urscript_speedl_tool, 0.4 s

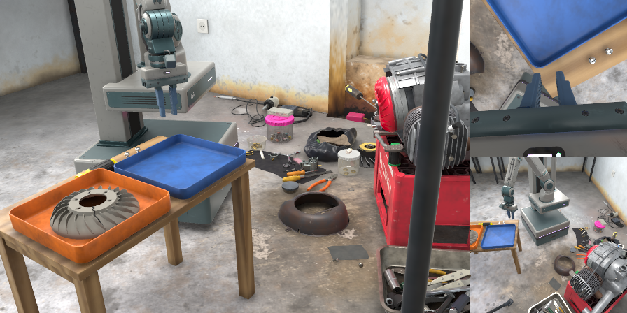R -203 430 1254, 0 100 -8, -90 -3 -44, 21. Base. Camera 952, -2 42 91, 100 6 0

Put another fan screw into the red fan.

speedl(in_tool([-0.019, 0.188, 0.064, 0.09, -0.13, -0.72]), a=5)
rq_move(205)
set_base([0.000, 0.000, 0.000])
